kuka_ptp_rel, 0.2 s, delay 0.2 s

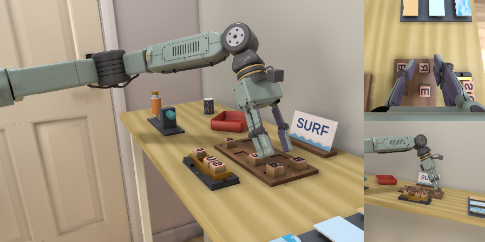R joints 2 92 82 63 70 74 43, 727 -479 74, -16 -50 -85, -96 29 1, 42. Torso joints 617. Camera 247 -811 303, 57 77 -28, 79 -61 -7

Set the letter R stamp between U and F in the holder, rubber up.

PTP_REL {A1 -0.03, A2 -0.15, A3 0.08, A4 0.05, A5 0.08, A6 -0.14, A7 0.04}
